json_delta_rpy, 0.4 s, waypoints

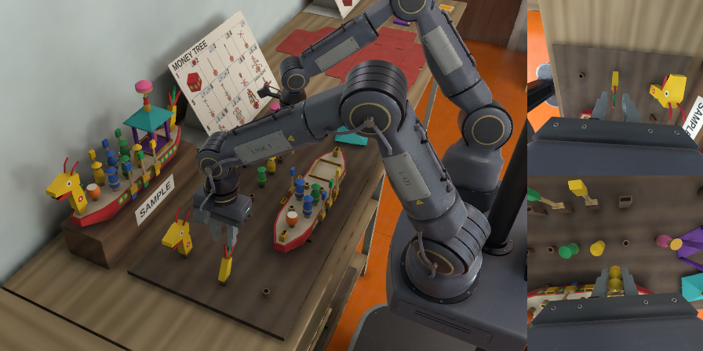R 514 -107 884, 1 0 -100, 0 -100 0, 22. L 486 301 929, 0 0 -100, 100 -1 0, 25. Base. Camera 81 943 1746, 33 -68 -65, -90 -44 0

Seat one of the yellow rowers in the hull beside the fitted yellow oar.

{"right": {"position": {"x": -78.8, "y": 54.9, "z": 8.4}, "rotation": {"roll": 0.1, "pitch": 0.4, "yaw": 0.0}, "grip": 0.18}, "left": {"position": {"x": 0.5, "y": 0.1, "z": -0.2}}, "base": {"forward": 0.3, "left": 0.1, "turn_left": 0.0}}
